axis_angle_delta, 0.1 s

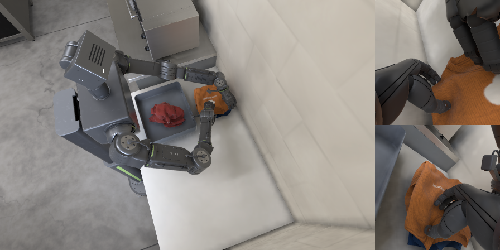R 498 40 59, 7 12 -99, 46 88 14, 42, tips 12 12 104, 18 67 105, 3 67 105, -11 68 102, -24 68 92. L 634 37 58, 18 14 -97, -23 97 10, 43, tips 12 -11 105, 17 -65 105, 4 -67 105, -11 -67 102, -23 -69 92. Base. Camera 252 -502 1208, 8 39 -92, 95 -32 -5

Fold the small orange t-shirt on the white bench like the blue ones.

right position: 0.0 0.0 -0.8; rotation: -0.36 0.93 0.05 0.1; gripper: 4.3; thumb: 0.0 0.0 -0.1; index: 0.0 0.0 0.0; middle: 0.0 0.0 0.0; little: 0.0 0.0 0.0
left position: 0.0 0.1 -0.8; rotation: 0.61 0.79 0.04 0.3; gripper: 4.2; thumb: 0.1 -0.1 0.0; index: 0.1 -0.1 0.1; middle: -0.1 0.0 0.0; ring: 0.0 0.0 0.0; little: 0.0 0.0 0.0
base: 0.0 0.0 0.0
